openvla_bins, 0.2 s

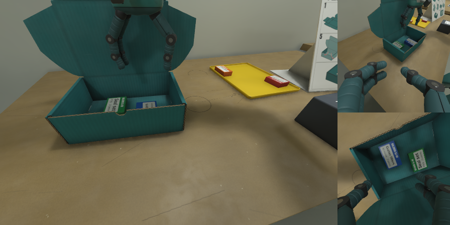R -55 -115 293, -1 76 65, -99 -11 12, 88, tips 0 -53 145, 12 52 147, -12 52 146. L -354 -24 94, 52 4 85, 77 41 -49, 27, tips 0 23 145, 12 -22 146, -12 -22 146. Base. Head -26 40. Camera 234, 0 -76 -64

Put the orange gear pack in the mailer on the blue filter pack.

191 125 130 127 171 164 179 128 128 128 128 128 128 128 128 128 128 128 128 128 128 128 56 128 128 128 128 128 128 128 128 128 128 128 128 128 128
